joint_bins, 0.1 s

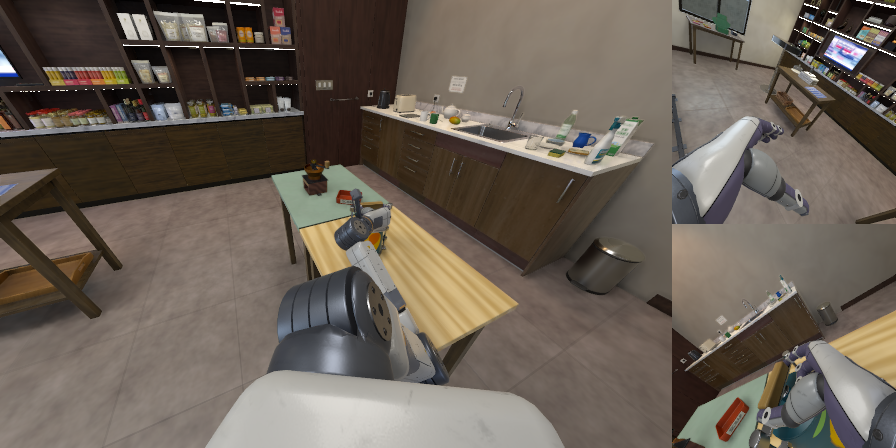R joints -31 12 78 121 -26 -74 132, -10 -763 202, 17 -94 -29, -98 -18 2, 51, tips 24 1 125, 18 89 126, 6 45 63, -10 43 56, -22 42 50. L joints 59 20 -12 105 56 -88 72, 608 96 425, 10 -86 -49, -99 -14 4, 96, tips 15 12 123, 21 -106 124, 4 -106 125, -13 -107 122, -28 -104 102. Torso joints 680. Base. Head -85 35. Camera 58 -83 609, 7 -81 -58, -100 -9 0

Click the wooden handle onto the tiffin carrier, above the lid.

129 128 127 126 127 130 129 96 128 128 128 128 128 128 128 128 128 128 128 128 128 128 128 128 128 128 128 128 128 128 255 128 128 128 128 128 128 128 128 128 128 128 128 128 128 128 128 128 128 128 128 128
